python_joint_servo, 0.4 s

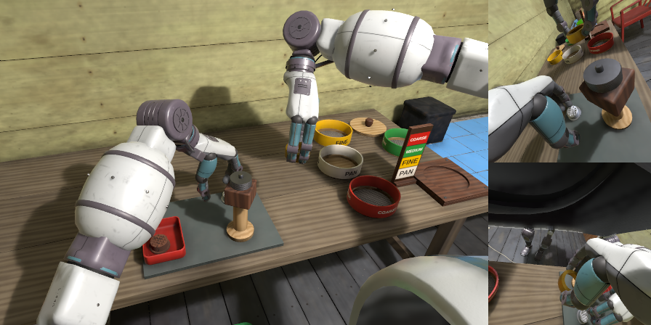R joints 124 1 -90 60 127 -102 -105, 706 175 199, 0 0 -100, -98 21 0, 49, tips 20 23 153, 30 91 155, 5 92 154. L joints 58 49 -10 104 72 -83 -23, 710 367 80, -1 0 -100, -70 71 1, 60, tips 21 -18 153, 30 -98 155, 6 -98 154. Torso joints 372. Base. Camera 50 324 622, 82 -2 -58, -2 -100 1
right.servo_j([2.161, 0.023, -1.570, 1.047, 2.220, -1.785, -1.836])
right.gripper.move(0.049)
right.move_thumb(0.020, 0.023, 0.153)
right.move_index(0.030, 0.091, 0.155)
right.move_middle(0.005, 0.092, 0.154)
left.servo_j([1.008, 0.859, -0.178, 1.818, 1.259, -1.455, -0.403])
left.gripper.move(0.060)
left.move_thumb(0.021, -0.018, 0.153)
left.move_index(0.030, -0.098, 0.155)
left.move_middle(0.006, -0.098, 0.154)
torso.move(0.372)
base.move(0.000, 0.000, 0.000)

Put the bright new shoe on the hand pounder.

right.servo_j([2.161, 0.025, -1.569, 1.049, 2.220, -1.785, -1.835])
right.gripper.move(0.034)
right.move_thumb(0.022, 0.054, 0.145)
right.move_index(0.030, 0.071, 0.150)
right.move_middle(0.006, 0.081, 0.150)
left.servo_j([1.088, 0.811, -0.242, 1.759, 1.258, -1.475, -0.469])
base.move(0.000, 0.000, 0.001)
